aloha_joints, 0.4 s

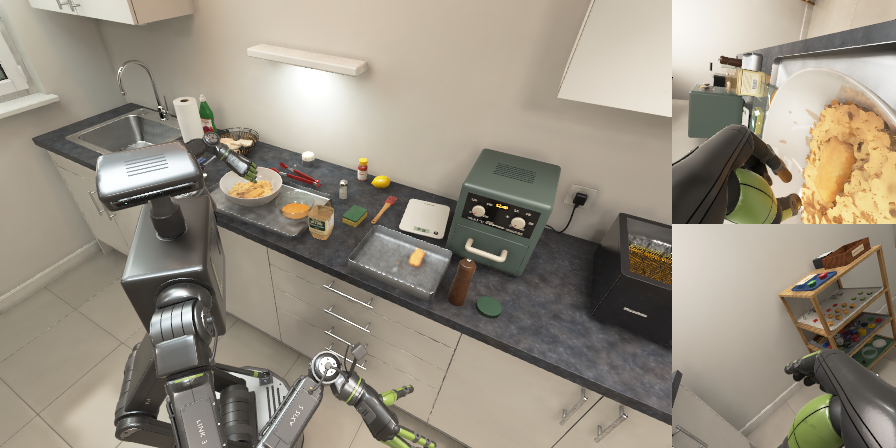R joints 9 60 -20 128 -8 -89 152, 486 -419 111, 90 -4 -43, -4 -100 0, 96, tips 15 -12 123, 21 106 124, 4 106 126, -13 107 121, -27 101 104. L joints 105 130 -98 87 128 -74 -123, 204 638 89, 54 26 -80, -45 89 -1, 5, tips 15 -32 125, 16 -61 126, 6 -44 74, -10 -40 66, -21 -39 60. Torso joints 444. Base. Camera 231 -704 911, 19 75 -63, 97 -24 1
[1.825, 2.264, -1.711, 1.527, 2.239, -1.298, -2.149, 0.06, 0.015, -0.032, 0.125, 0.016, -0.061, 0.126, 0.006, -0.044, 0.074, -0.010, -0.040, 0.066, -0.021, -0.039, 0.060, 0.160, 1.051, -0.345, 2.234, -0.143, -1.558, 2.654, 1.00, 0.015, -0.012, 0.123, 0.021, 0.106, 0.124, 0.004, 0.106, 0.126, -0.013, 0.107, 0.121, -0.027, 0.101, 0.104, 0.444, 0.000, 0.000, 0.000]

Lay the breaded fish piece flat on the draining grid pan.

[1.758, 2.226, -1.691, 1.520, 2.229, -1.299, -2.013, 0.29, 0.015, -0.013, 0.125, 0.015, -0.080, 0.126, 0.006, -0.044, 0.074, -0.010, -0.040, 0.066, -0.021, -0.039, 0.059, 0.160, 1.051, -0.345, 2.234, -0.142, -1.558, 2.654, 1.00, 0.015, -0.013, 0.123, 0.021, 0.106, 0.124, 0.004, 0.106, 0.125, -0.013, 0.106, 0.122, -0.028, 0.104, 0.102, 0.444, 0.000, 0.000, 0.000]
